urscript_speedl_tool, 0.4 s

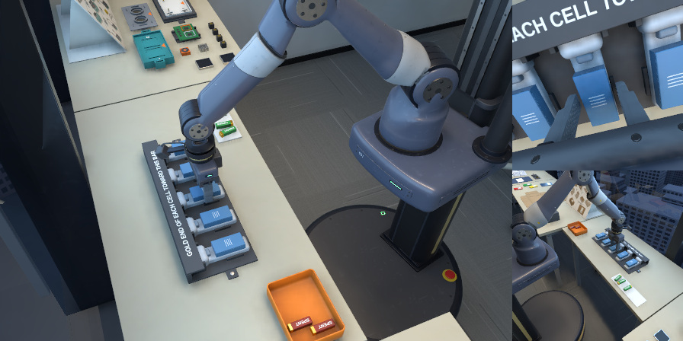R -122 894 783, 1 100 0, -37 0 93, 47. Base. Camera 933, 0 73 69, 100 0 0

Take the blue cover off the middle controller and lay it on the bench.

speedl(in_tool([0.001, 0.002, -0.001, 0.00, 0.00, 0.00]), a=5)
rq_move(199)
set_base([0.000, 0.000, 0.000])
